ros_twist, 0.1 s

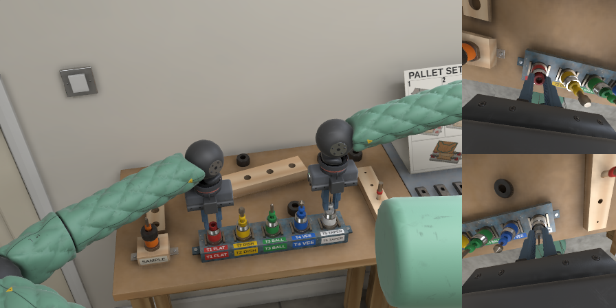R 653 -152 109, 0 0 -100, -20 -98 0, 15. L 714 141 97, 1 0 -100, -20 -98 0, 20. Base. Camera -167 324 1041, 75 -21 -63, -32 -95 -7

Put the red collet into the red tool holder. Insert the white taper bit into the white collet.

right_twist: {linear: {x: 0.002, y: 0.002, z: 0.004}, angular: {x: -0.01, y: 0.00, z: -0.04}}
right_gripper: {position: 0.033}
left_twist: {linear: {x: 0.000, y: 0.004, z: 0.000}, angular: {x: 0.00, y: 0.00, z: 0.00}}
left_gripper: {position: 0.038}
cmd_vel: {linear: {x: 0.000, y: 0.000}, angular: {z: 0.00}}
